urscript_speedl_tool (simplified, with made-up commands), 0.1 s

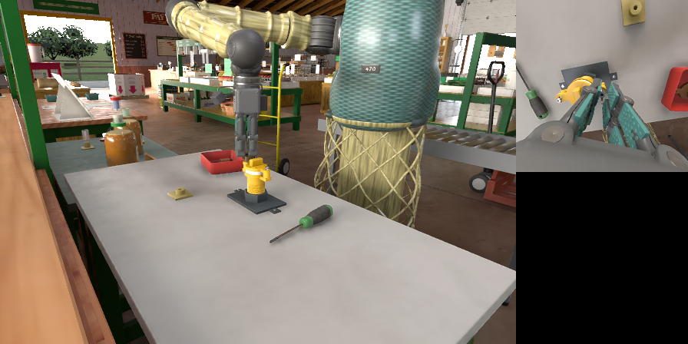R -26 202 783, 0 100 0, -16 0 99, 14. Camera 331, 0 32 95, 100 -2 0

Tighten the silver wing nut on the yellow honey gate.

speedl(in_tool([0.000, 0.000, 0.000, -0.01, 0.01, 1.92]), a=5)
rq_move(223)
